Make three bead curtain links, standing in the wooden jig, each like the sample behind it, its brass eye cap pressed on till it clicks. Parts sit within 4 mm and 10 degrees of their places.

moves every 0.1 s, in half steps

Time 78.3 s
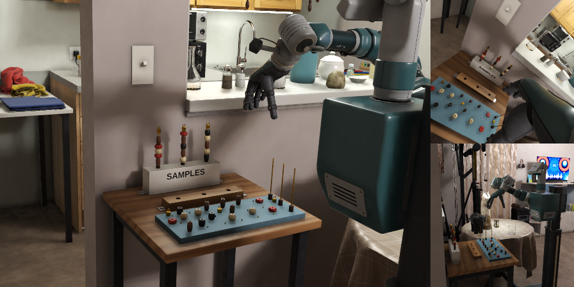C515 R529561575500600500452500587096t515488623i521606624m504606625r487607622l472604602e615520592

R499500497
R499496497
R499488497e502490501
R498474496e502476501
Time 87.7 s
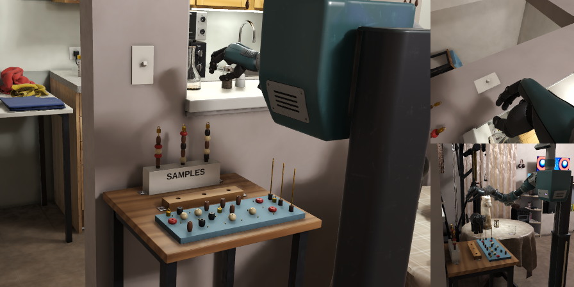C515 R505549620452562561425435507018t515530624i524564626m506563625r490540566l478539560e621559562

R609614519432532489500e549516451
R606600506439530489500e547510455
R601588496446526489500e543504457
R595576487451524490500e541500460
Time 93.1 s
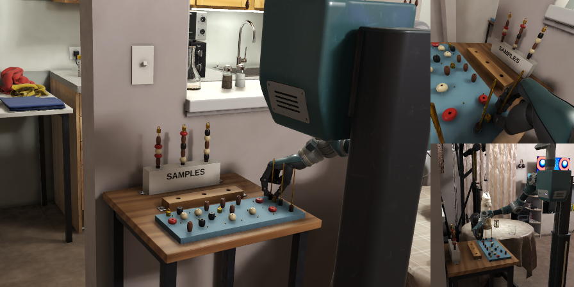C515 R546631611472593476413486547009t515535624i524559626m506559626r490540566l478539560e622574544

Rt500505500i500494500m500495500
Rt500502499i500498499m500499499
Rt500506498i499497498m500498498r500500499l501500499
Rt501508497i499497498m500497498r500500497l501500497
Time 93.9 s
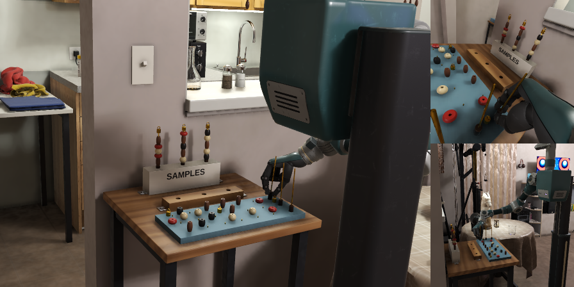C515 R546629611472593476413486547005t515536625i524556626m506557625r490540562l479539556e623573544

R489454495
R465460490500506500500m500496498r500501497l500501498
R437474485500512500500
R413488480500516500500
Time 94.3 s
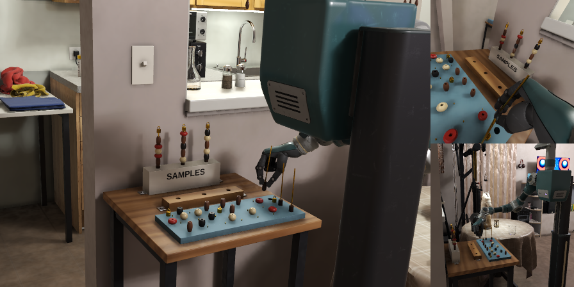C515 R539621609471593477415486551005t515536625i524556626m506557625r490541559l479540553e623573545

R400496478500518500500r500501499l500501499
R396500478500518500500
R397500476500518500500
R397498476502520501500
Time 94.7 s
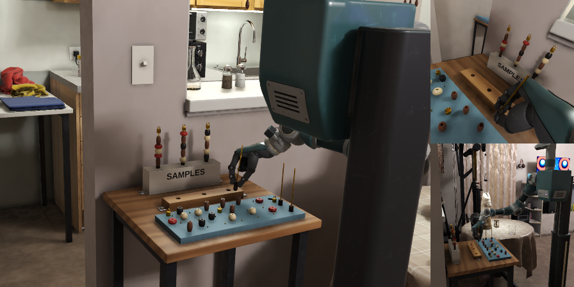C515 R517621605469593481423487562005t515536625i524556626m506557625r490542558l478541552e611579545

R400500475502520501500
R399500477500520500500
R399500477500520500500
R400500475500518500500
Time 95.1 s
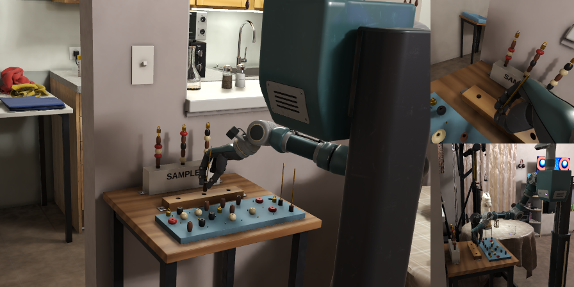C515 R495621601466593485433487573005t515536625i524556626m506557625r490542558l478541552e594585541

R406500477502516501500
R428506484502514501500e443502497
R455510488501510498500e473494510
R482508494e490494510
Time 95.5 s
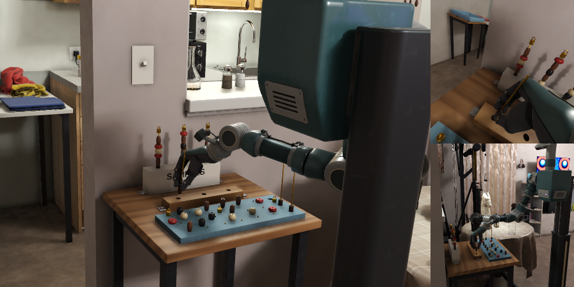C515 R479622598465593489440486579005t515536625i524556626m506557625r490542558l478541552e581586540

hold
hold
hold
R497506498501498491500e496490519
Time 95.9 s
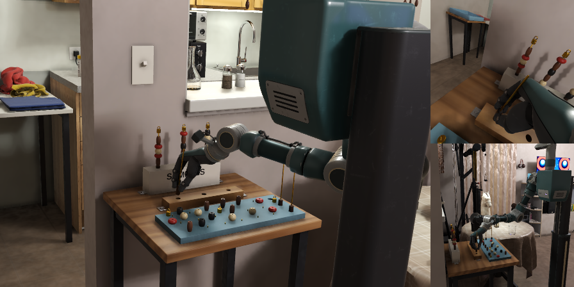C515 R478623597466593490440487579005t515536625i524556626m506557625r490542558l478541552e581586540

R496512499500496483500e492480536
R496512499499496487500e493484527
R498512499499498494500e495494511
R501510496e496500502
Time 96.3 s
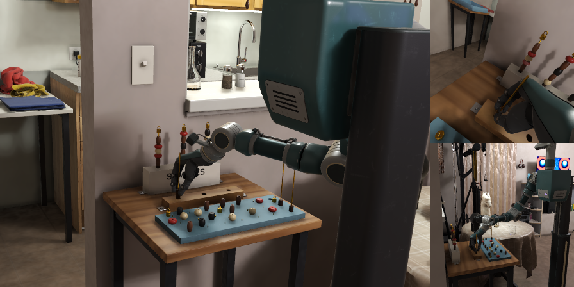C515 R478626598474596489438492578005t515536625i524556626m506557625r490542558l478541552e580583545

R501508496e497500500
R500510497
R498510499
hold
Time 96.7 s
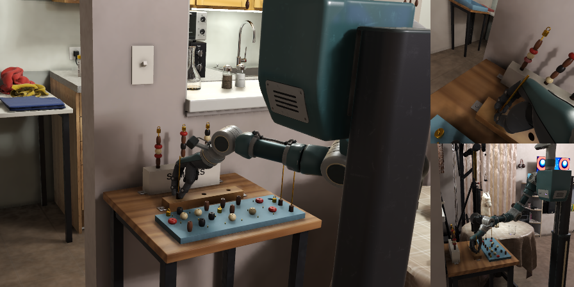C515 R478628598474596489438492578005t515536625i524556626m506557625r490542558l478541552e579584544

R500500497t502508497m500497499r499501499
hold
hold
R500500497t501506499i499497499m500497499
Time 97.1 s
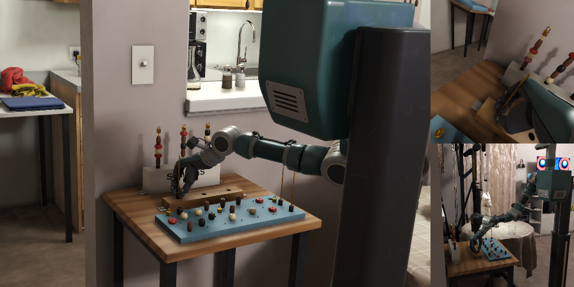C515 R478628598473596489438492578005t516536624i524556626m507557625r489542557l478541552e579584544

Rt500502500i500499500m500499500
Rt500499500i500501500m500501500
Ri500501500m500501500
Rt500498500i500502500m500502500
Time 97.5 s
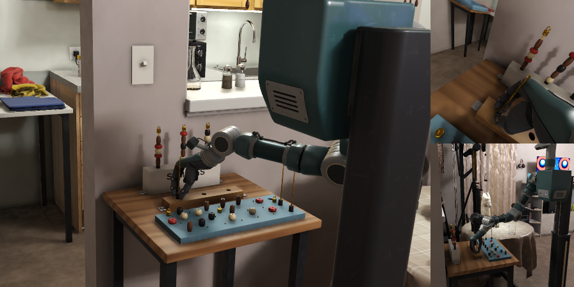C515 R478628598473596489438492578008t515535624i524557626m507558626r489542557l478541552e579584544

Rt500498500i500503500m500503500
Rt500495500i500507500m500506500r500499501l500499501
Rt500496500m500504500r500498504l500500503
Ri500503500r500499504l501498505
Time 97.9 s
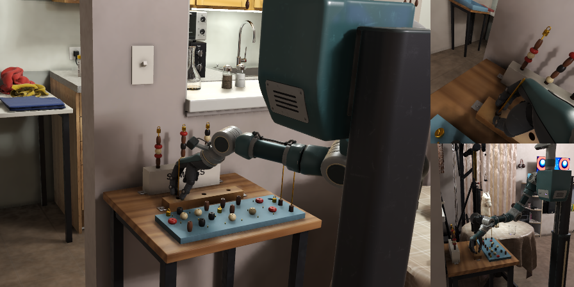C515 R478628598473596489438492578018t515530625i524564626m507564626r490541560l478541554e579584544

Rl501499504
Rr500500502l500500502
Rr500500502l500500502
R501496498r500500502
R513490506501502506500r500500502
